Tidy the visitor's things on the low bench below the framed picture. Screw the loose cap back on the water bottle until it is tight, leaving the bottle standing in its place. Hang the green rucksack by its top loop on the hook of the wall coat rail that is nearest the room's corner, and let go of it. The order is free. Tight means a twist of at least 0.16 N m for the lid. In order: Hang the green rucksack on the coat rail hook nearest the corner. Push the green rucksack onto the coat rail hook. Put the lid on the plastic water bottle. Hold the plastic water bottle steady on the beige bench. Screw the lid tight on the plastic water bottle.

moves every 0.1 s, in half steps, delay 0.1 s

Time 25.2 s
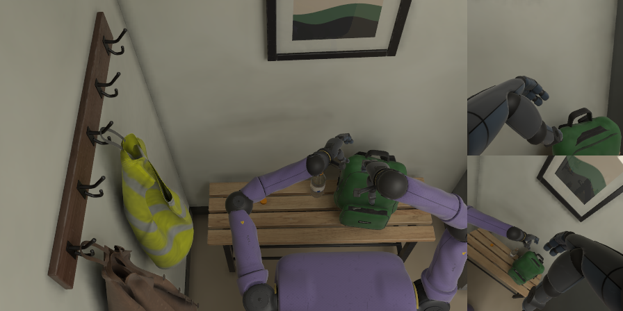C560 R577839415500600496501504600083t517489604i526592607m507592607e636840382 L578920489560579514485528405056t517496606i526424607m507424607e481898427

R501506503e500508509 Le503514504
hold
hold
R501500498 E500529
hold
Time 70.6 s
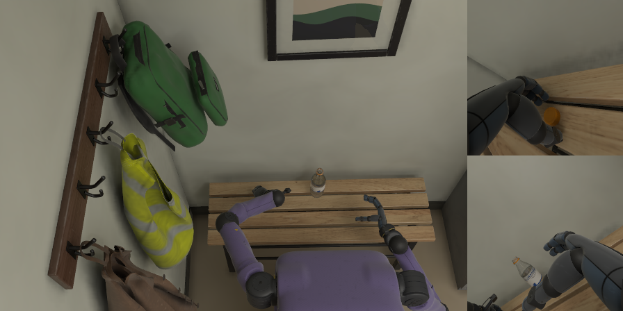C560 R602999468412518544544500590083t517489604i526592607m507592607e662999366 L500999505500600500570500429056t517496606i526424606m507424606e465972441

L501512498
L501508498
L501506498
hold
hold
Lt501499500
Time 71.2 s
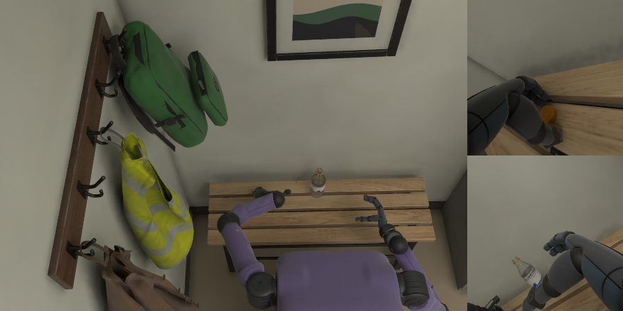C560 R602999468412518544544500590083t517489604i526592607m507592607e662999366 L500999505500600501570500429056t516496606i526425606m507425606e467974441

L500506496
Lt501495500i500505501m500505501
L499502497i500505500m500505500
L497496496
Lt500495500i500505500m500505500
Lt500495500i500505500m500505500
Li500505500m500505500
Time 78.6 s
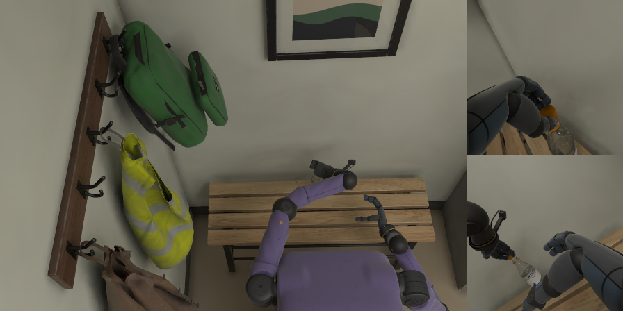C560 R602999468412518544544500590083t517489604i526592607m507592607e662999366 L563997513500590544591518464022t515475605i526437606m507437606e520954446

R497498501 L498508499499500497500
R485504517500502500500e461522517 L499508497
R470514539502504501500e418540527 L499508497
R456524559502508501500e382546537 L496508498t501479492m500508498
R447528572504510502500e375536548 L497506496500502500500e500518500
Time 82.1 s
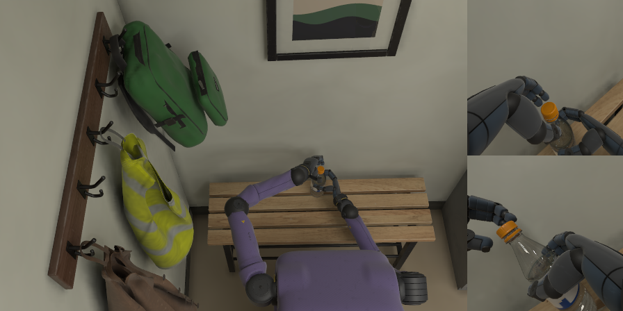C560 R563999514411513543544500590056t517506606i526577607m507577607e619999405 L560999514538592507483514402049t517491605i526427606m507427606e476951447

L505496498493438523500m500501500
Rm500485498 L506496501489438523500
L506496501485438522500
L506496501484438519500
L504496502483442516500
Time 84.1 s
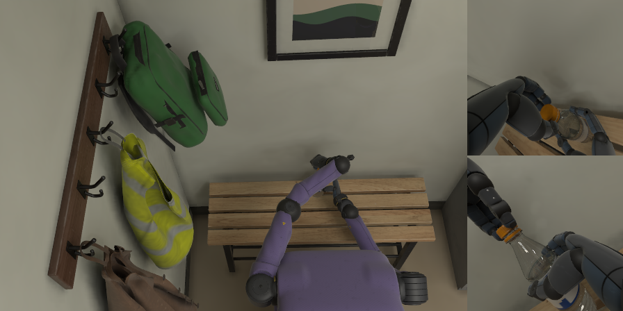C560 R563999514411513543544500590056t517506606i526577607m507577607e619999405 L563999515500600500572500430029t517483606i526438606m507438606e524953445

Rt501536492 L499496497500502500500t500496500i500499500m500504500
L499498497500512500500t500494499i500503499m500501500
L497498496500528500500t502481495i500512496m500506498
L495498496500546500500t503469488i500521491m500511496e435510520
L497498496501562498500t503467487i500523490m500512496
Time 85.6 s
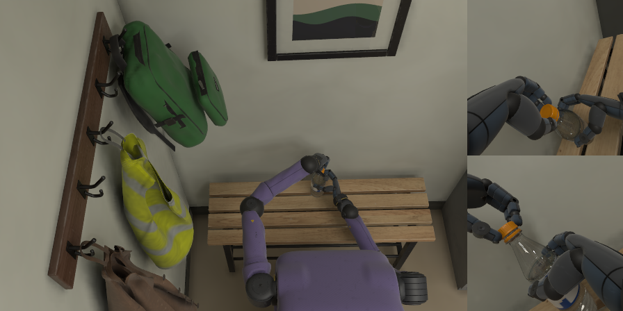C560 R563999514411513544544500590056t517506606i526577607m507577607e619999405 L562999515500600500445500417022t516478605i526441606m507441606e490957450

L499498497501520498500
L499498497502508501500
hold
hold
hold
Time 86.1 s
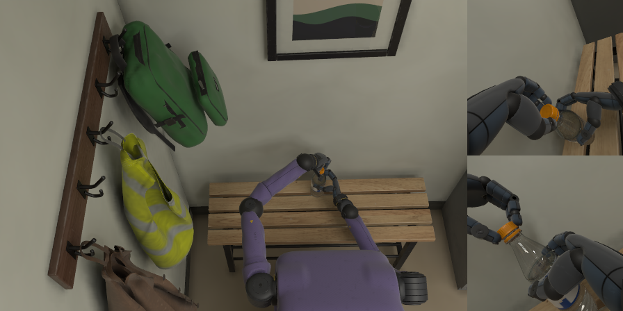C560 R563999514411513544544500590056t517506606i526577607m507577607e619999405 L562999515501600500434501425022t516478605i526441606m507441606e489958450

hold
hold
R503496499 L502498496
hold
hold
hold
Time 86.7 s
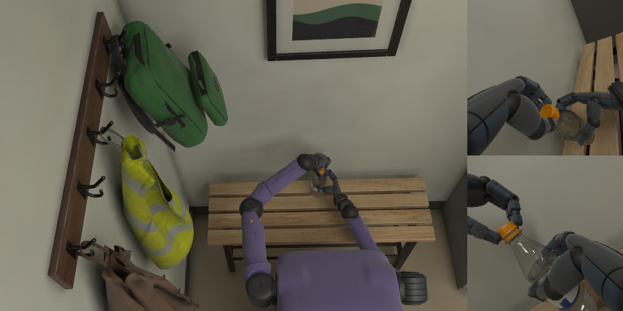C560 R563999514411513543544500590056t517506606i526577607m507577607e619999405 L562999515501600500434501425022t516478605i526441606m507441606e489958450

Lt502483495i500512496m500507498
Lt500501500i500501500m500501500
Lt500502500i500498500m500498500
Lt500503500i500496500m500496500
Lt500510500i500490500m500490500
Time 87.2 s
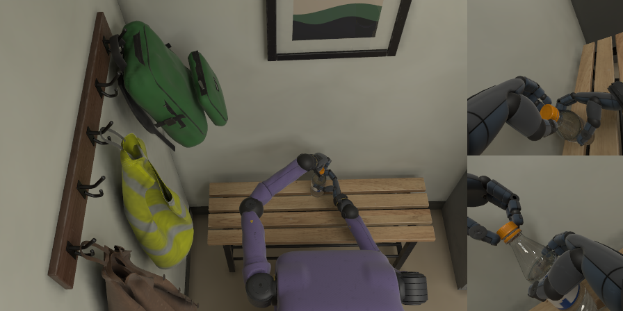C560 R563999514411513544544500590056t517506606i526577607m507577607e619999405 L562999515501600500434501425027t516481605i526439606m507439606e489958450

Lt501512500i500487500m500487500
Lt501508500i500493500m500493500
Lt500503500i500499500m500498500
Lm500501500
Lt500499500m500501500
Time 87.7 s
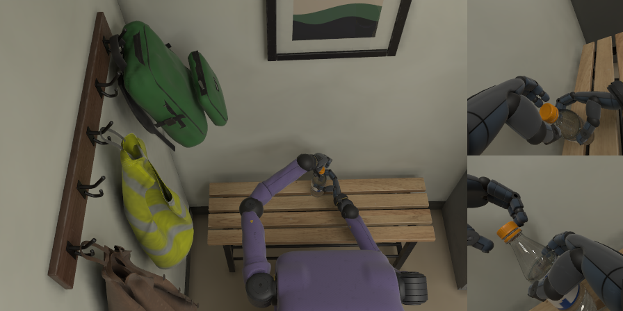C560 R563999514411513544544500590056t517506606i526577607m507577607e619999405 L562999515501600500434501425047t517491605i526429607m507429607e489958450

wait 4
L501498498500490500500
L501498498500476500500
L502498496499456502500e513498500
L500496496499436502500
L502496496500424500500e535500501
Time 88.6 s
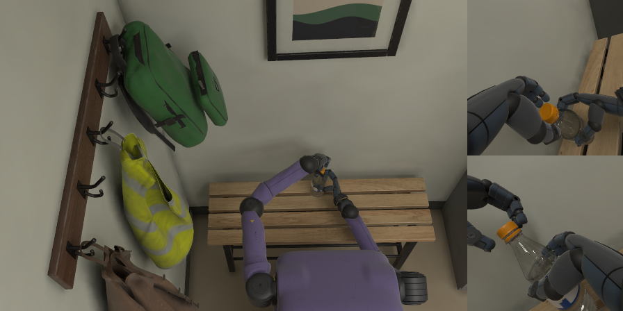C560 R563999514411513543544500590056t517506606i526577607m507577607e619999405 L562999515500600500449500414047t517491605i526429607m507429607e490957450

L501496498500418500500
L504498497500416500500
L501496498500416500500
L501496498500418500500
L501496498502426501500
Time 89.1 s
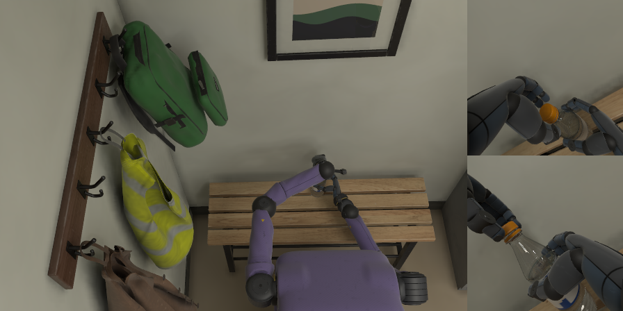C560 R563999514411513543544500590056t517506606i526577607m507577607e619999405 L563999515501600500523499403046t517491605i526429607m507429607e503956450

L501496498502436501500
L499498497500446500500
L499498497499464502500
L499498497500484500500
hold
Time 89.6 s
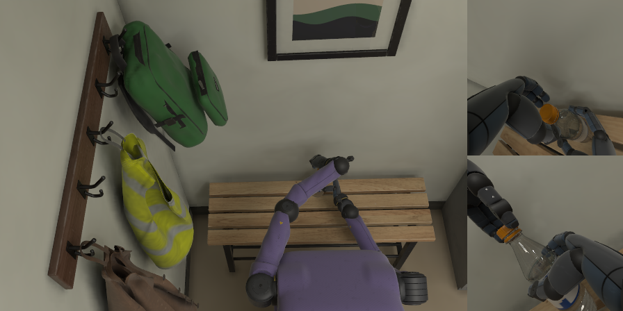C560 R563999514411513543544500590056t517506606i526577607m507577607e619999405 L563999516500600500571500429046t517491605i526429607m507429607e524956445

L497498496500500500500
hold
hold
L497496496t500495500i500505500m500505500
hold
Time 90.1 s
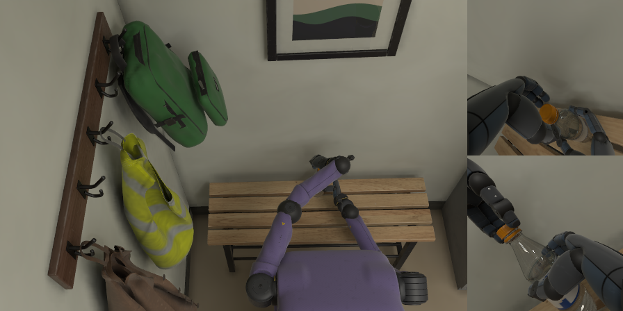C560 R563999514411513543544500590056t517506606i526577607m507577607e619999405 L563999516501600500572500431046t517491605i526429607m507429607e525956445

Lt500495500i500505500m500505500
Lt500496500i500505500m500505500
Lt500496500i500505500m500505500
Lt500496500i500505500m500505500
Lt500496500i500505500m500505500
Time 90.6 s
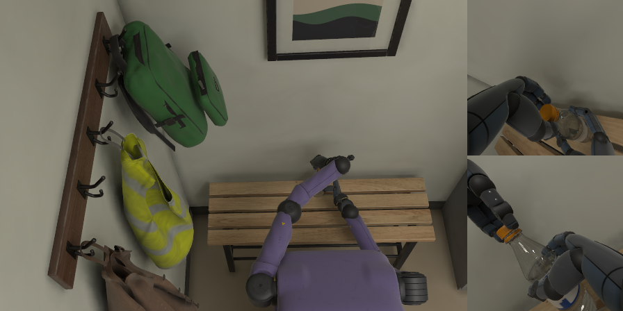C560 R563999514411513543544500590056t517506606i526577607m507577607e619999405 L563999516501600500572500430032t517484606i526437607m507437607e525956445

Lt500496500i500505500m500505500
Lt500501500i500501500m500501500
Lt501489497i500508497m500504498
Lt502475492i500516493m500509496
Lt503466486i500523489m500513495
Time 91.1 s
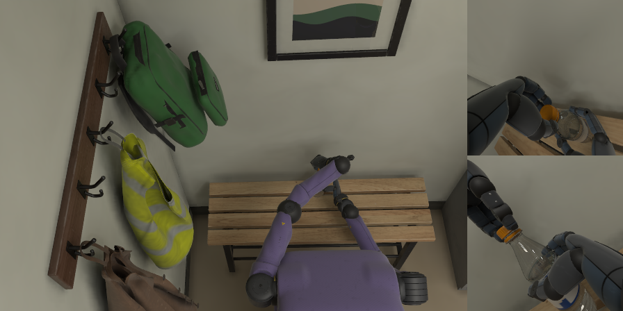C560 R563999514411513544544500590056t517506606i526577607m507577607e619999405 L563999516501600500572500430026t517481605i526441607m507441607e525956445

hold
Lt504467487i500523490m500513496
hold
Li500523489
hold
hold
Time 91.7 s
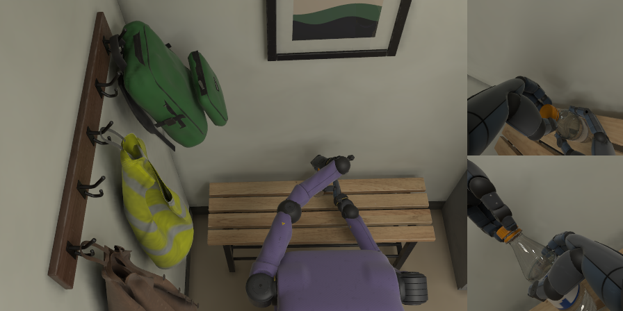C560 R563999514411513543544500590056t517506606i526577607m507577607e619999405 L563999516500600500572500430022t517479605i526442606m507442606e525956445

L498496495500506500500
L498496495500518500500
L497496496500536500500
L497498496500554500500
L497498496501564498500
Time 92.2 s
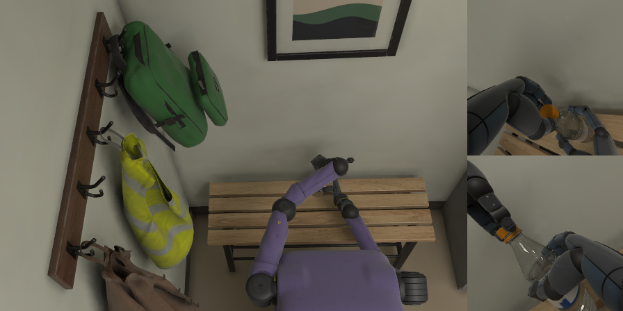C560 R563999514411513543544500590056t517506606i526577607m507577607e619999405 L563999515500600500561500421022t518479605i526442606m507442606e518955447

L499498497499568497500
L499498497498570499500
L499498497500570500500
L497498496501568498500
L497498496501568498500
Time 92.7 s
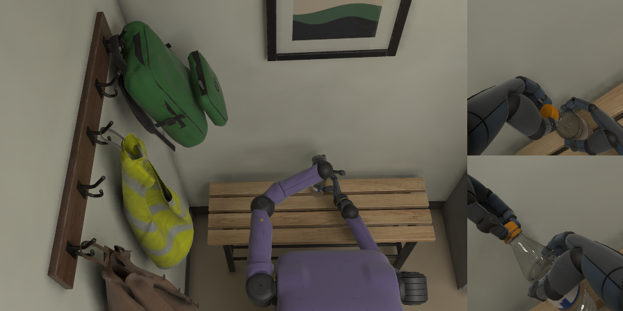C560 R563999514411513544544500590056t517506606i526577607m507577607e619999405 L563999515500600500501500400022t518479605i526442606m507442606e498955450

L499498497500566500500
L499498497500562500500
L499498497500554500500
L498498499500544500500
L499498497500530500500
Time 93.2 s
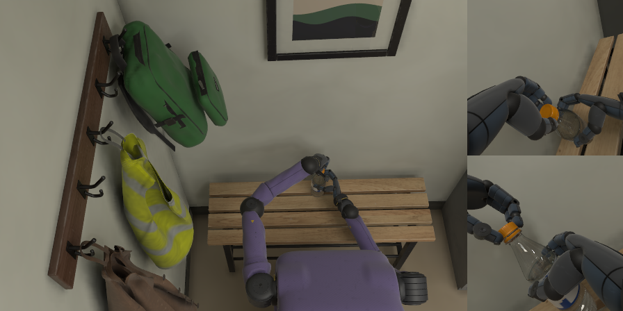C560 R563999514411513544544500590056t517505606i526576606m507577606e619999405 L562999515500600500445500416022t518479605i526442606m507442606e490958450

L499498497500514500500
hold
Lt501468486m500513495
hold
Lt500481495i500513495m500507498
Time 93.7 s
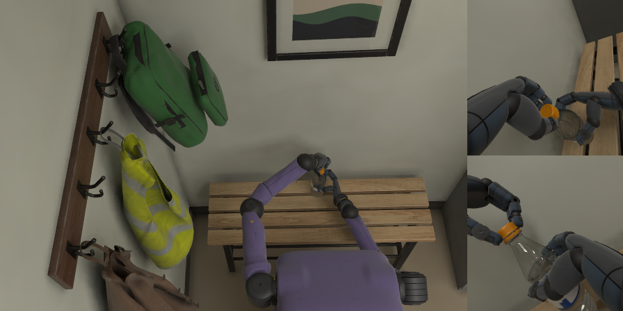C560 R563999514411513544544500590056t517505606i526576606m507577606e619999405 L562999516501600500435500424022t518479605i526442606m507442606e490959450

Lt500498500i500501500m500501500
Lt500502500i500498500m500498500
Lt500504500i500496500m500496500
Lt499509500i500491500m500491500
Lt499512500i500487500m500489500
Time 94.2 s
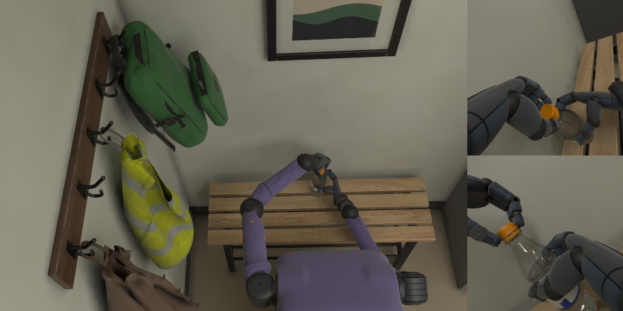C560 R563999514411513544544500590056t517505606i526576606m507577606e619999405 L562999516500600500435500424028t519482605i526439607m507439607e490959450

Lt499507500i500492500m500493500
Li500497500
Lt499500500
hold
hold
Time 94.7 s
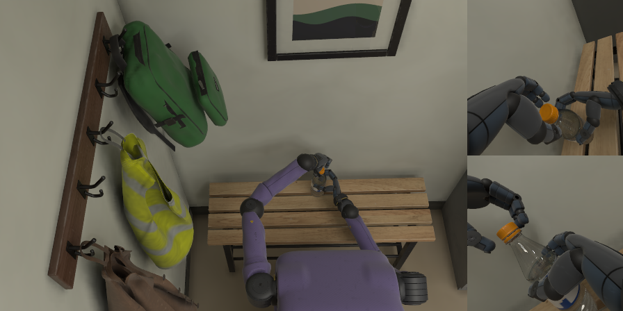C560 R563999514411513544544500590056t517505606i526576606m507577606e619999405 L562999515500600500434500424047t517491606i526429607m507429607e490959450

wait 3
L500496496500494500500
L500496496500478500500
L501496498500456500500e511504501
L501496498500436500500
L502498496500424500500
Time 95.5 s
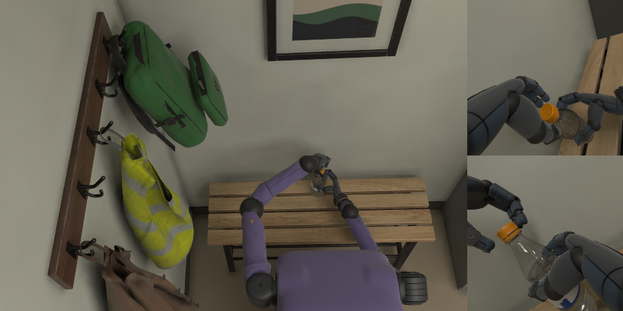C560 R563999514411513543544500590056t516505606i526576606m507577606e619999405 L562999515501600500449500414047t517491606i526429607m507429607e490959450

L502494496502416501500
L504496497499414502500
L501496498500420500500
L501496498500430500500
L501496498500444500500
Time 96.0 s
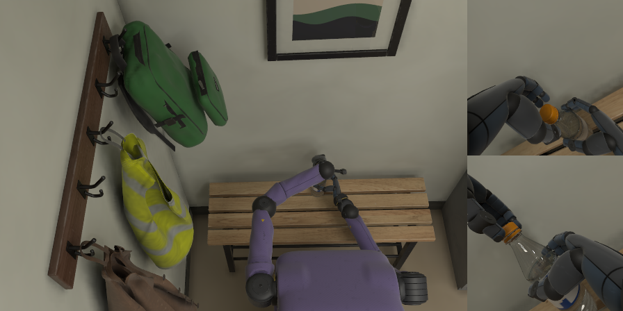C560 R563999514411513543544500590056t517505606i526576606m507577606e619999405 L563999515501600500521500402047t517491606i526429607m507429607e503956450

L502496496499458502500
L499496497501478503500
L499496497502492501500
hold
hold
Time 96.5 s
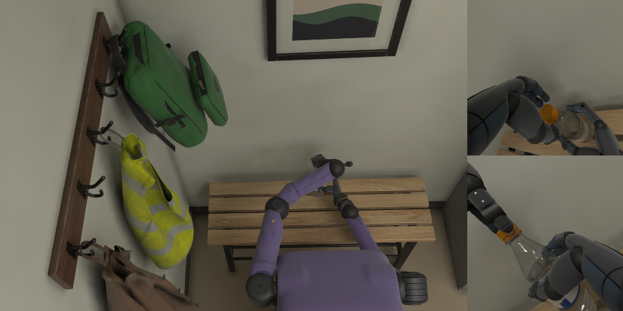C560 R563999514411513543544500590056t516505606i526576606m507577606e619999405 L563999515500600500552500414047t517491606i526429607m507429607e513956448

Lt500495500i500505500m500505500
hold
Lt500495500i500505500m500505500
Lt500496500i500505500m500505500
L499498497t500496500i500505500m500505500
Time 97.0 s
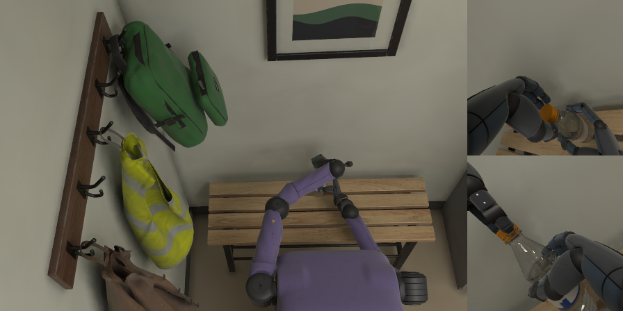C560 R563999514411513543544500590056t517505606i526576606m507577606e619999405 L563999515500600500552500414038t517487606i526433607m507433607e513956448

Lt500496500i500506500m500506500
Lt500496500i500506500m500506500
Lt500496500i500506500m500501500
Lt500499500i500500499
Lt500491498i500507497m500504498
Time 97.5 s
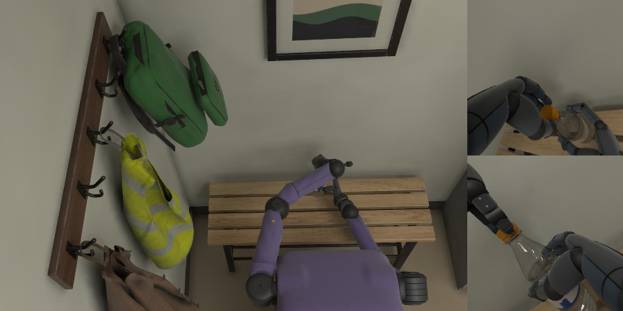C560 R563999514411513544544500590056t516505606i526576606m507576606e619999405 L563999515500600500552500414027t517482606i526440607m507440607e513956448

Lt502478494i500517494m500510497
Lt503467487i500524489m500514495
L500496496i500524489m500514495
Lt503470489i500522491m500512496
L500496496t502476492i500518493m500511497
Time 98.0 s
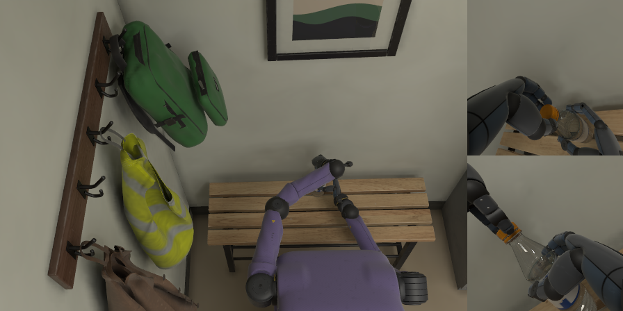C560 R563999514411513544544500590056t516505606i526576606m507576606e619999405 L563999515500600500552500414022t517479605i526442606m507442606e513956448

Lt502472490i500521491m500512496
Lt503469487i500523489m500513495
Lt503467486i500524488m500514495
L500496496498504499500
L500496496498516499500
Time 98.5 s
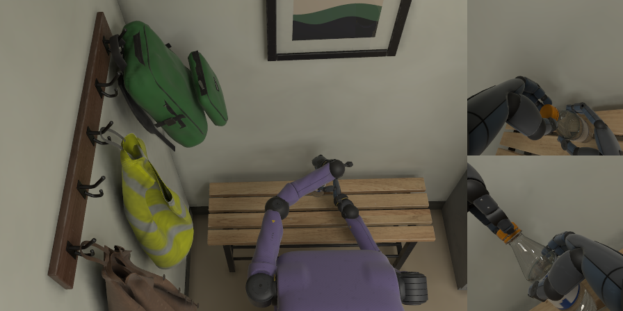C560 R563999514411513544544500590056t516505606i526576606m507576606e619999405 L563999515500600500551500414022t517479605i526441607m507441607e513956448

L499496497500532500500
Rt503536493m500486499 L499496497500550500500e450512507
L499498497501564498500
L497498496501570498500
L498498495498568499500
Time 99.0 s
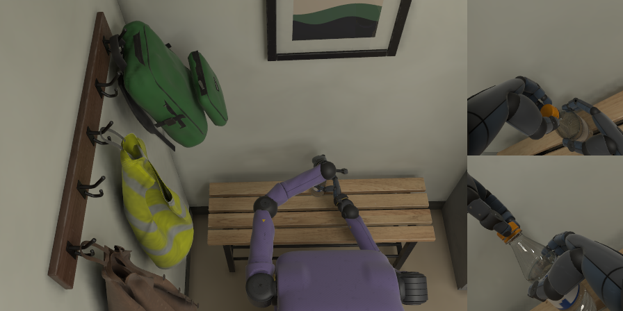C560 R563999514411513544544500590056t517505606i526576606m507576606e619999405 L563999515500600501512501401022t522479605i526442607m507442607e503957450

L500498496498562499500t497468486
L500498496501556498500
L499498497501546498500t495468487
L499498497500536500500
Lt492469487
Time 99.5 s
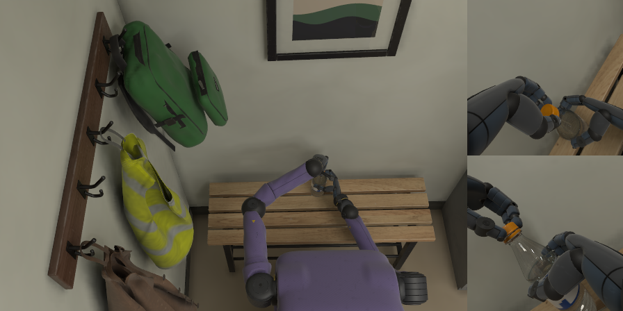C560 R563999514411513545545500589056t517505606i526576606m507576606e618999405 L563999515501600501463501407021t524478605i526442607m507442606e491958450

L500498496498506499500
hold
Rt503536493i500475495m500487499
Rt502524497i500484498m500491499 Lt496479493i500517493m500510497
Rt500506500i500496500m500498500 Lt498495499i500504499m500502499
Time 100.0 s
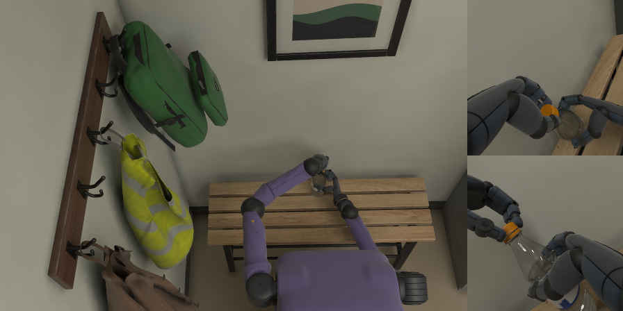C560 R563999514411513545545500589056t517505606i526576606m507576606e618999405 L563999515501600500459501409021t524478605i526442606m507442606e491959450

Rt500498500i500502500m500502500 Lt500501500i500498500m500498500
Rt500497500i500504500m500504500 Lt499503500i500496500m500496500
Rt500493500i500507500m500507500 Lt498506500i500494500m500494500
Rt501483497i500514500m500515500 L498496499t495518500i500484500m500483500
Rt500487498m500512500 Lt494515500i500487500m500482499
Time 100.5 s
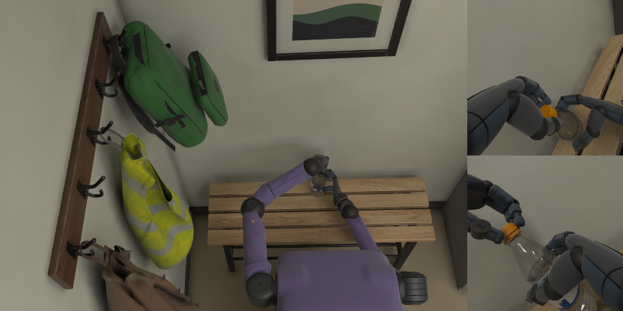C560 R563999514411513544544500590069t516498606i526582607m507582607e619999405 L563999515501600500458500409033t524484605i526435607m507435607e491959450

Rt500494499i500507500m500507500 Lt495509500m500490500
Lt496502500m500498500
hold
hold
hold
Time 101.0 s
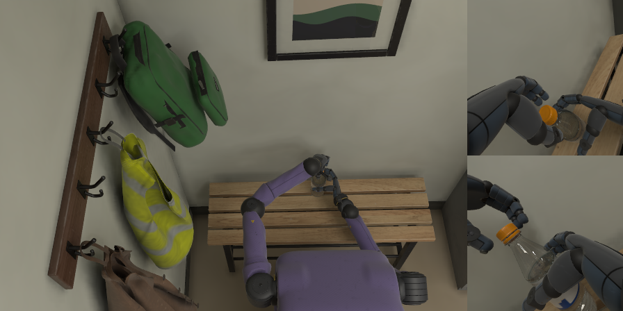C560 R563999514411513543544500590083t517488604i526592607m507592607e619999405 L563999515501600500458500409056t517496606i526424607m507424607e491959450

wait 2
L499494497
L500482496
R503496495 L500468496
R511494490500504500500 L495452491502500501500
R524492483500510500500e494510475 L489440481503500499500
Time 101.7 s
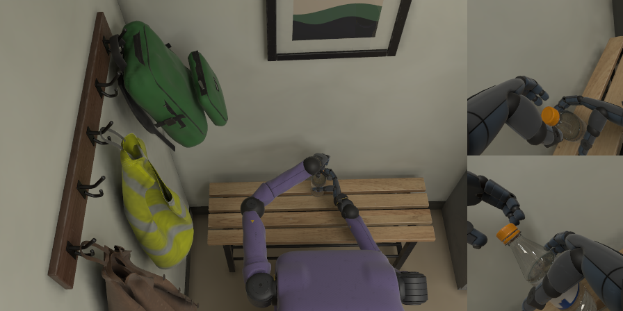C560 R563999514411513543544500590083t517489604i526592607m507592607e619999405 L563999515501600500458500409056t517495606i526424607m507424607e490957450

R534486472500514500500e481514456 L478438463506498496500
R543486461500518500500e461518439 L466444446511496496500
R547484454502520501500e445514429 L457452433513494495500
R553482446500518500500e453512426 L455460427512494494500
R555476436 L459468434512494494500
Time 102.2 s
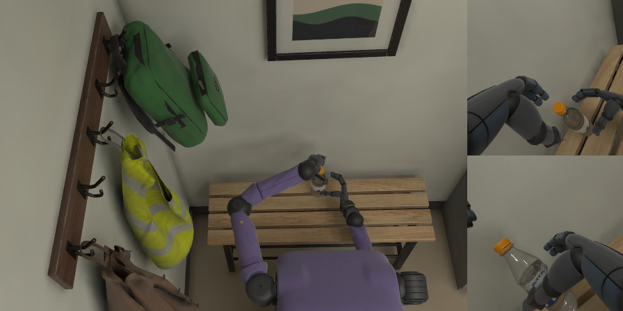C560 R573999506418513555556500583083t517489604i526592607m507592607e611999390 L556985504504600508461509409056t517495606i526424607m507424607e476950447

R553476432 L468474447509496495500
R546474438502496501500e562512454 L479480461505498498500
R533478449e568508469 L485488475503498499500
R524484463500496500500e548504479 L493494488
R516488477
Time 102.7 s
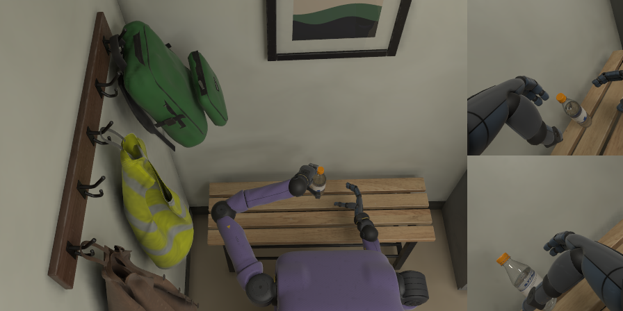C560 R586999490419513558558500581083t517489604i526592607m507592607e619999375 L548979491507598516464517408056t517495606i526424607m507424607e463948442

R508492488
L501496498
L501496498502500501500
hold
hold
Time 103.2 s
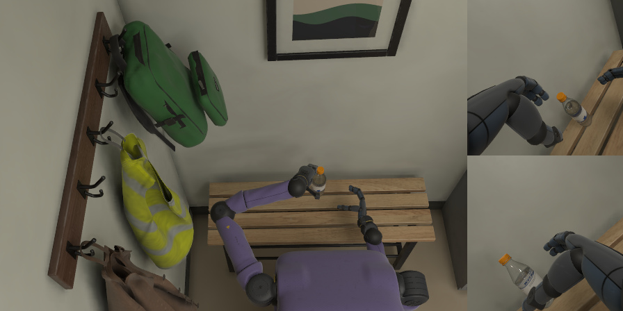C560 R588999487419514557557500582083t517489604i526592607m507592607e622999372 L547979491507598516465518408056t517495606i526424607m507424607e463948442

hold
hold
hold
hold
hold
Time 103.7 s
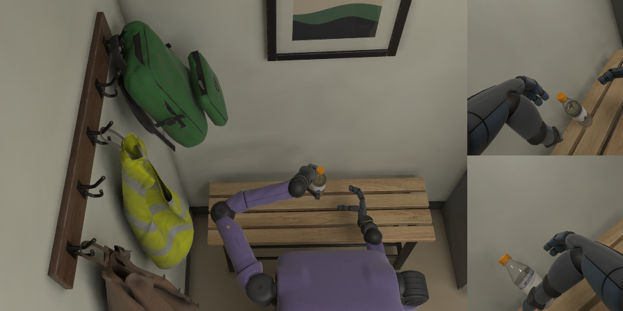C560 R588999487419514557557500582083t517489604i526592607m507592607e622999372 L547979491507598516465518408056t517495606i526424607m507424607e463948442

hold
hold
hold
hold
hold
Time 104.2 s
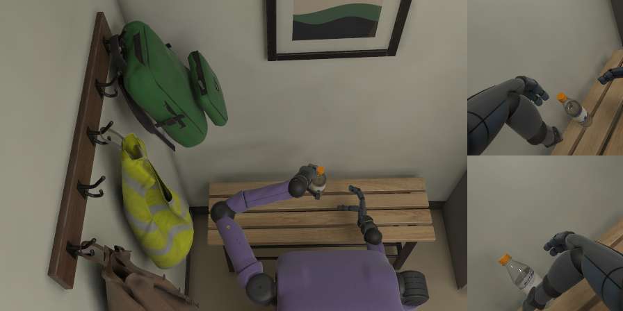C560 R588999487419514557557500582083t517489604i526592607m507592607e622999372 L547979491507598516465518408056t517495606i526424607m507424607e463948442

done
